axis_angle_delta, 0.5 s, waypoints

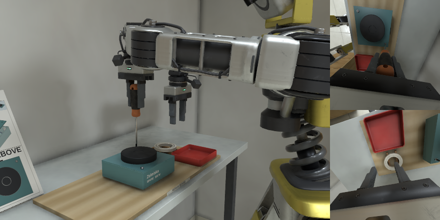R 308 -295 134, 0 0 -100, 46 89 0, 51. L 424 -152 213, 0 0 -100, 83 -56 0, 33. Base. Camera 220 721 368, 13 -97 -19, -99 -13 0

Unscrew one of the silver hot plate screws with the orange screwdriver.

right position: 0.0 0.0 0.0; rotation: 0.30 0.35 -0.89 0.2
left position: 0.3 -0.1 -0.4; rotation: 0.00 0.00 1.00 66.3; gripper: 2.3
base: 0.0 0.0 0.0
